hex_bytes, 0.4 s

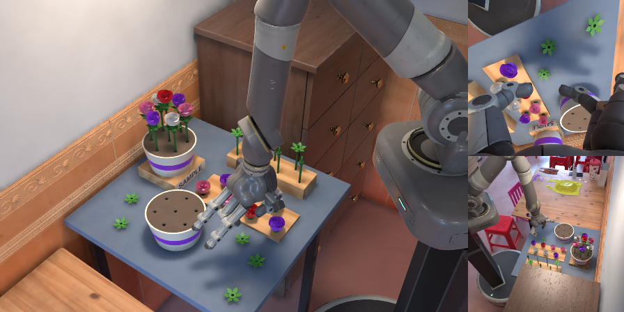R 32 943 867, -8 100 4, -84 -5 -53, 45, tips 0 -35 158, 30 125 157, 0 33 160, -30 124 157. Base. Camera 1827, 0 65 76, 100 0 0

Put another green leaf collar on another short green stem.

B98B909C580F8A27E1B3C800800800800800800800800800800800800800800800
